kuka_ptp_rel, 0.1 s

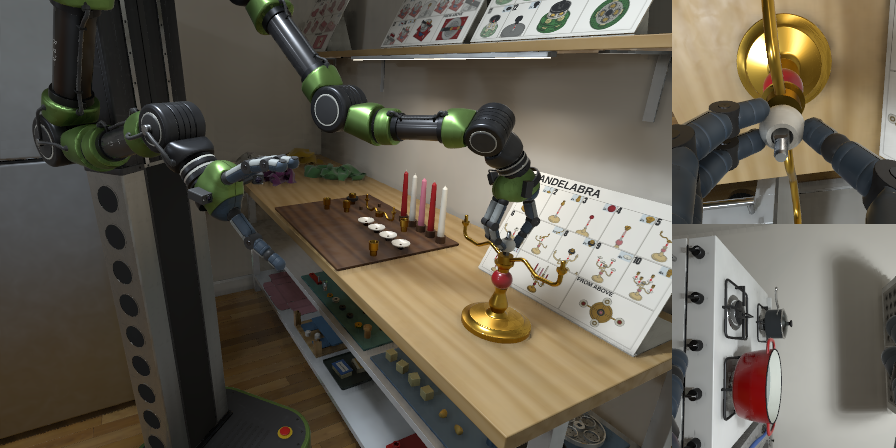R joints 10 -36 141 0 -63 0, 437 -286 342, 97 -18 -14, 14 -2 99, 126, tips 0 -75 146, 12 74 147, -12 74 147. L joints -13 36 57 -30 -67 -126, 722 120 197, 1 -2 -100, 82 57 -1, 21, tips 0 20 146, 12 -18 146, -12 -19 146. Torso joints 816. Base. Camera 728 -747 535, -38 85 -36, 91 41 0

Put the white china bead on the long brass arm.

L: PTP_REL {A1 -0.05, A2 -0.04, A3 -0.06, A4 -0.05, A5 0.07, A6 0.11}
L: GRIP(6.5)
L: SET_thumb({thumb_x 0.0, thumb_y 3.0, thumb_z 1.0})
L: SET_index({index_x 0.0, index_y -2.2, index_z 1.1})
L: SET_middle({middle_x 0.0, middle_y -4.0, middle_z 1.0})
